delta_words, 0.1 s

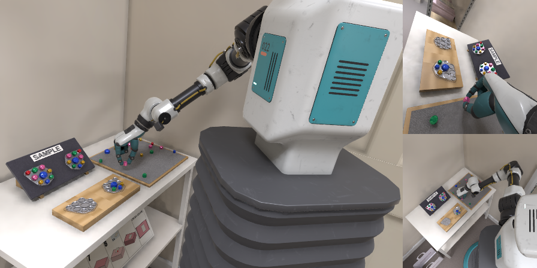R -201 533 933, 1 100 0, -90 1 -44, 3, tips 15 34 124, 16 60 126, 6 45 63, -10 43 56, -22 42 51. Base. Camera 591, 6 38 92, 99 -15 0

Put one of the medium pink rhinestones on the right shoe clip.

R up 5 near 31 cw 6 close 3t501512497i502488496m500500500r500499500l501500500 B500500500
